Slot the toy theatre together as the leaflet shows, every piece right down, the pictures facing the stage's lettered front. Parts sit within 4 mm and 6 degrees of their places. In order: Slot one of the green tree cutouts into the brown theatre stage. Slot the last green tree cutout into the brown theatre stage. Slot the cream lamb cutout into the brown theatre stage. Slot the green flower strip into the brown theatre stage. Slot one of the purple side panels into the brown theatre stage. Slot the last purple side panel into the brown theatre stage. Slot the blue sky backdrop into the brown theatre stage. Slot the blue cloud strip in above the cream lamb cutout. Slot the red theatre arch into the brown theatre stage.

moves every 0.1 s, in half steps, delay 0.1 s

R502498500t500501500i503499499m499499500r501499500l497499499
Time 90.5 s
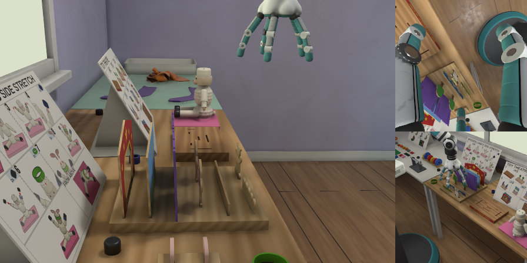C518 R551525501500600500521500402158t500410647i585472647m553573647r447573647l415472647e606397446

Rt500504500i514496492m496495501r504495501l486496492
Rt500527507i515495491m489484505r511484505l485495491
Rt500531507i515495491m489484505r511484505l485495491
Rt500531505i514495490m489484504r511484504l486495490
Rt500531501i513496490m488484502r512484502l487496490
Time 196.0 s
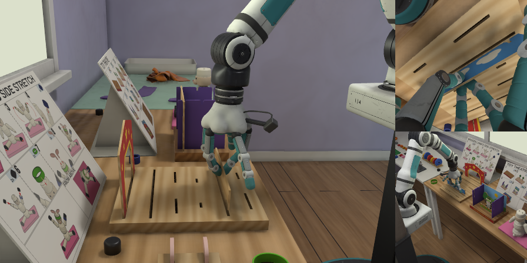C518 R516581446497600499400497493002t500496645i612464629m506510646r494510645l388464629e588449477

R497422537500500498500
R492412554
R490412567
R491418573
R491424579
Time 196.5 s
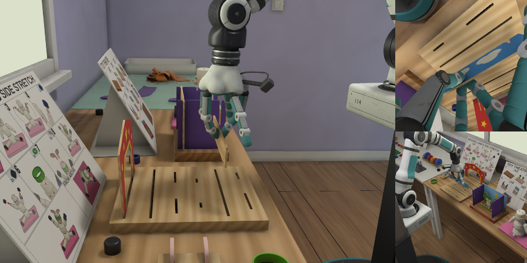C518 R514560459497600499400497493002t500496645i612464629m506510646r494510645l388464629e599441486

R487428584
R487436590500500498500
R488448596
R487460602502500498500
R487470604
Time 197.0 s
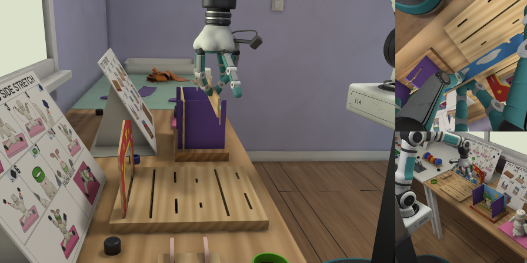C518 R511543483498600498400498493002t500496645i612464629m506510646r494510645l388464629e604438495

R486478607
R486484609
R486490609
R487498604500500498500
R488508596
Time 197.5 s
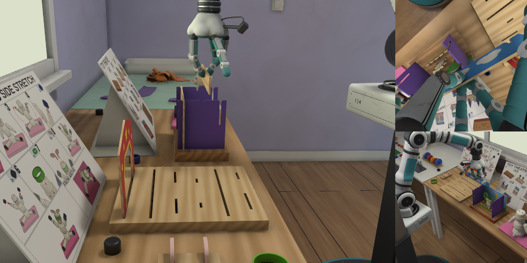C518 R506539512499600498400499493002t500496645i612464629m506510646r494510645l388464629e601440503

R490518585
R492524567
R495528550
R498526531
R501522516
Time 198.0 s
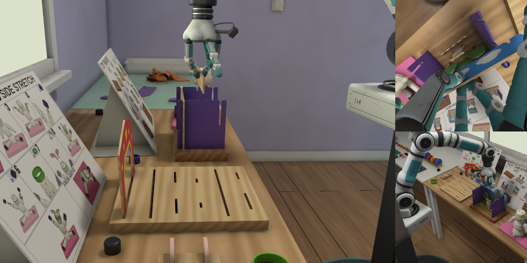C518 R504545530500600498400500493002t500496645i612464629m506510646r494510645l388464629e595443509

R501512506
hold
hold
R502498500
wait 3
R504498497
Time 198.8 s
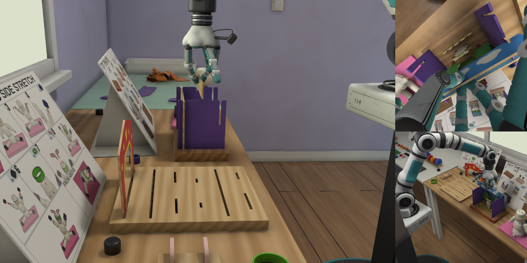C518 R504548532500600498400500493002t500496645i612464629m506510646r494510645l388464629e594444509

hold
R502498500
hold
hold
R502502502
R502506502500500502500
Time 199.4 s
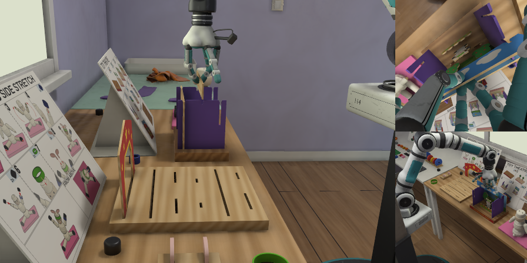C518 R504548532500600498400500493002t500496645i612464629m506510646r494510645l388464629e594444509

R502510502
R502510500
R504512499
R504512499
R502508500
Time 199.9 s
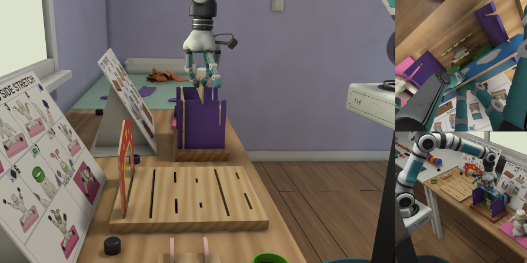C518 R504552532499600498400499493002t500496645i612464629m506510646r494510645l388464629e593444509

hold
hold
hold
R502506502
R502516502
R502518500
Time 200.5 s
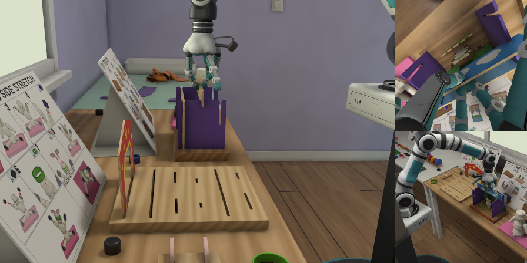C518 R504554532499600498400499493002t500496645i612464629m506510646r494510645l388464629e592445510

R502512500
hold
hold
Rt500505495m501501499r499501498
Rt500489500m505506500r495506500
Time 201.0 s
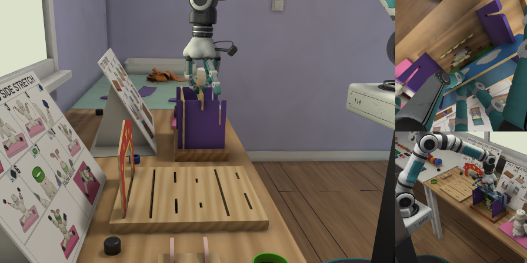C518 R504556532499600498400499493003t500496645i612464629m506510646r494510645l388464629e592445510

Rm505506500r495506500
Rt500489500m505506500r495506500
Rt500489501m504505501r495506501
Rt500494501m502502501r498502501
Rm501500501
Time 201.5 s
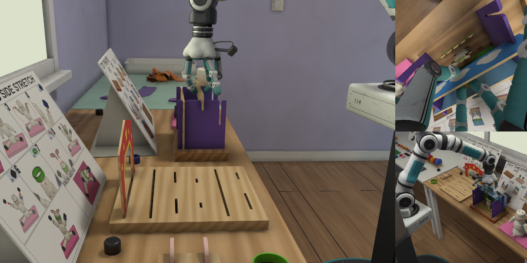C518 R504556532499600498400499493026t500480645i612464629m512518646r487518645l388464629e592445510

Rt500500501r501498501
hold
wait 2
R499470496
R495444485
R484438456498500502500
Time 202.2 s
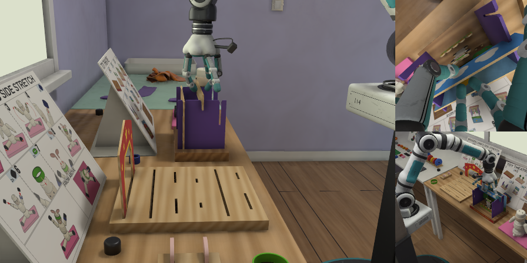C518 R503550530499600498400499493025t500480646i612464629m512517647r488516646l388464629e594444509

R470446426
R460458410500500502500
R460468406501500504500
R462474405
R459478404499500504500
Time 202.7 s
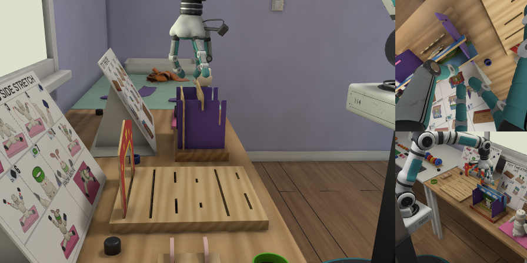C518 R493539507496600499400496493025t500480646i612464629m512517647r488516646l388464629e592444501

R459488402499500504500
R459494402499500504500
R457494404499500504500
R457494404499500504500
R459498402499500504500
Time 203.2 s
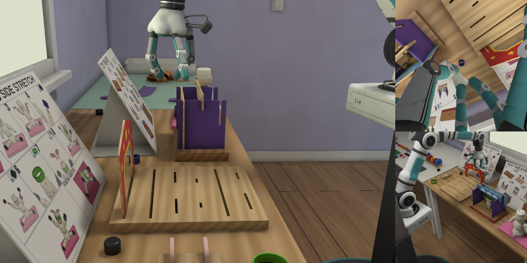C518 R481537480493600499400493493025t500480646i612464629m512517647r488516646l388464629e584450492

R459504402499498506500
R459510404
R460516406501500504500
R460524408501500504500
R461530412499500504500
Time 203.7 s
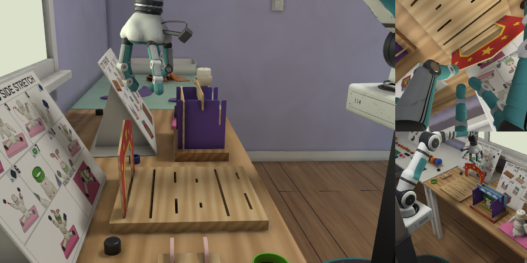C518 R469541453490599500401490492025t500480646i612464629m512517647r488516646l388464629e573462480

R470534430499500504500
R481536455
R492522479
hold
R500496502
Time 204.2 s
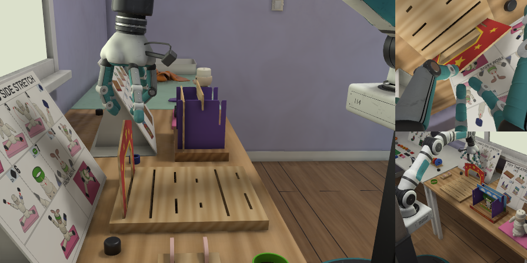C518 R464548442488599500401488492025t500480646i612464629m512517647r488516646l388464629e568471474

hold
hold
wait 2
R503496506
hold
R501496504
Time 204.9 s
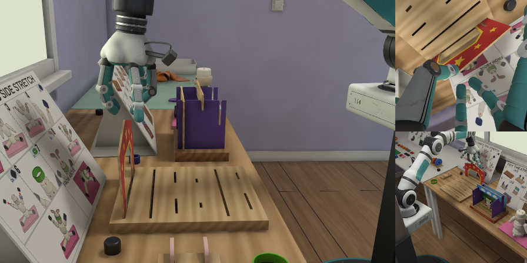C518 R464548442488599499401488492025t500480646i612464629m512517647r488516646l388464629e568471474

hold
hold
hold
R502526502
R504550501
R507552503
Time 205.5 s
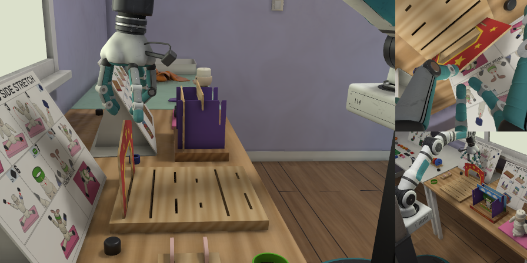C518 R464552442488599499401488492025t500480646i612464629m512517647r488516646l388464629e567472474

R511536504
R509518502
R504502501
hold
hold
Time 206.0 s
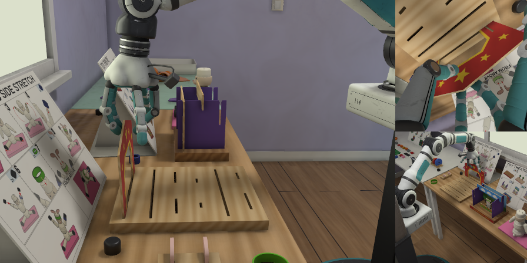C518 R466559442488599499401488492025t500480646i612464629m512517647r488516646l388464629e567472474

Rt500509501m495493500r505493500
Rt500516497m494491498r506491498
Rt500518495m493491497r507491497
Rt500515493m492489494r508489494
Rt500515491m492489493r508488492
